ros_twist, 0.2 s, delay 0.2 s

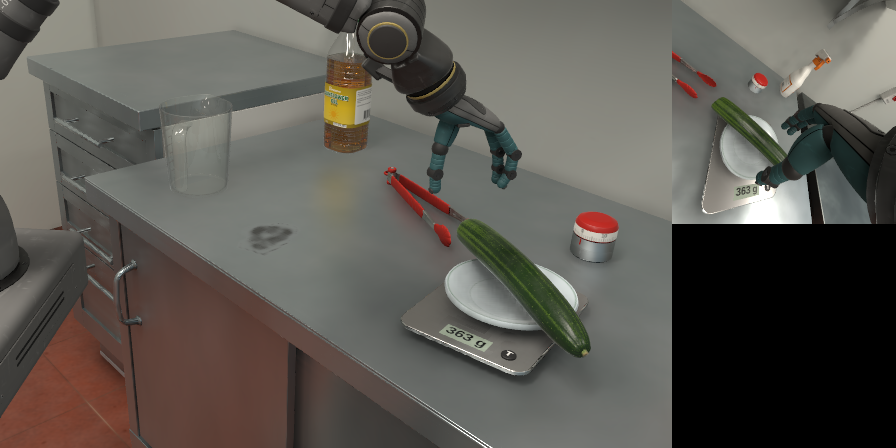R 178 -556 193, 2 -4 -100, 32 -95 5, 68, tips 13 -1 105, 17 79 106, 4 79 105. Camera -614 -414 514, 90 1 -44, 3 -100 5

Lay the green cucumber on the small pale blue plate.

finished: true
